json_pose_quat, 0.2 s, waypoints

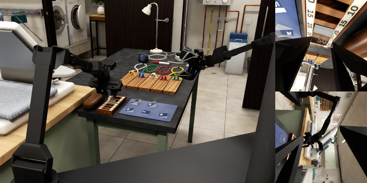R 417 -135 1064, -30 95 1, -26 -10 96, 66. L 545 147 920, 46 -37 -81, 62 79 -1, 36. Camera -524 381 1391, 87 -30 -38, -32 -95 0
{"right": {"position": [0.417, -0.135, 1.064], "rotation": [0.010, 0.205, -0.672, -0.711], "gripper": 0.066}, "left": {"position": [0.545, 0.147, 0.920], "rotation": [0.291, 0.310, 0.899, -0.105], "gripper": 0.036}}

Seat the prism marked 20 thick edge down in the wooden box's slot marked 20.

{"right": {"position": [0.417, -0.135, 1.065]}, "left": {"position": [0.546, 0.146, 0.920], "rotation": [0.296, 0.311, 0.897, -0.107], "gripper": 0.032}}
